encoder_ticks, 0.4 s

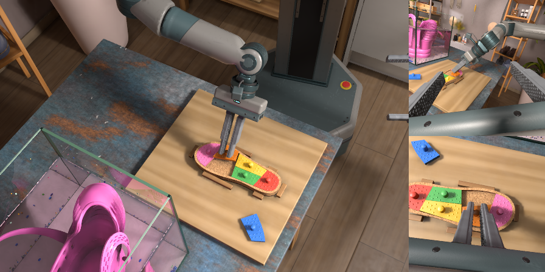R joints 85 24 -102 106 -134 82 99, 694 -88 71, 56 -10 -82, -17 -99 0, 13. L joints 15 58 -6 108 -42 62 -45, 531 269 260, 20 -98 -7, -90 -21 38, 128. Torso joints 645. Camera 1275 126 1124, -49 -23 -84, -32 95 -7
3016,2323,891,3251,527,2979,3173,13,2218,2710,1977,3279,1567,2752,1541,128,645

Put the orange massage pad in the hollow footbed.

3012,2322,890,3248,523,2977,3173,0,2218,2710,1976,3279,1567,2752,1541,128,645
